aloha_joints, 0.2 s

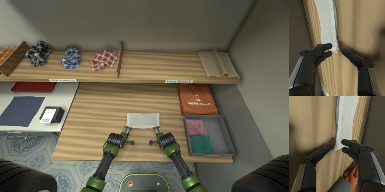R joints -22 -16 95 -2 -67 8, 449 -89 45, 76 20 -62, 60 16 78, 24, tips 0 -21 145, 12 20 147, -12 20 146. L joints -15 -17 96 0 -67 -3, 449 116 45, 75 -24 -62, -59 19 -78, 24, tips 0 21 145, 12 -20 146, -12 -20 146. Torso joints 772. Base. Head 0 54. Camera 105 0 968, 58 0 -81, 0 -100 0
[-0.262, -0.303, 1.671, 0.008, -1.165, -0.050, 0.19, 0.000, 0.021, 0.145, 0.012, -0.020, 0.146, -0.012, -0.020, 0.146, -0.386, -0.281, 1.655, -0.027, -1.175, 0.132, 0.19, 0.000, -0.021, 0.145, 0.012, 0.020, 0.147, -0.012, 0.020, 0.146, 0.772, 0.000, 0.000, 0.000, -0.001, 0.951]

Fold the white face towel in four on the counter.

[-0.229, -0.295, 1.694, 0.021, -1.237, -0.139, 0.40, 0.000, 0.037, 0.145, 0.012, -0.036, 0.146, -0.012, -0.036, 0.146, -0.343, -0.293, 1.683, -0.006, -1.203, 0.034, 0.40, 0.000, -0.038, 0.145, 0.012, 0.037, 0.147, -0.012, 0.037, 0.147, 0.773, 0.000, 0.000, 0.000, 0.000, 0.951]
